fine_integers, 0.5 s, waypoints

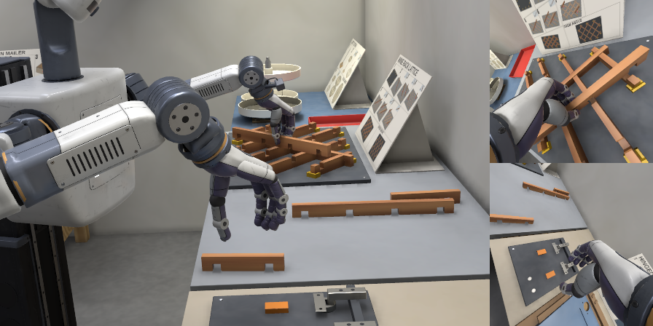R 501 -261 224, 0 0 -100, 57 82 0, 50, tips 15 14 125, 21 79 126, 4 79 125, -12 80 122, -27 82 109. L 295 665 89, -6 -12 -99, -55 -82 13, 10, tips 17 -36 125, 22 -62 124, 4 -61 124, -13 -68 122, -27 -71 110. Base. Camera 806 -1104 598, -32 90 -30, 95 31 -6
50145,-26095,22425,-9354,-29984,-58,5004,1520,1409,12477,2118,7910,12568,403,7917,12535,-1249,8029,12192,-2737,8197,10947,29523,66490,8937,28805,-8714,-293,1027,1730,-3607,12490,2185,-6218,12415,449,-6051,12387,-1260,-6832,12164,-2745,-7053,10956,0,0,0

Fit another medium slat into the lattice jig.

50113,-26138,22418,-9381,-29980,-28,5039,1512,1430,12477,2128,7945,12569,422,7964,12545,-1251,8100,12192,-2730,8195,10946,29323,67022,8247,28966,-8325,-385,0,1918,-5903,11593,2089,-5160,12055,476,-5083,11965,-1262,-6909,12166,-2739,-7040,10955,2,2,2
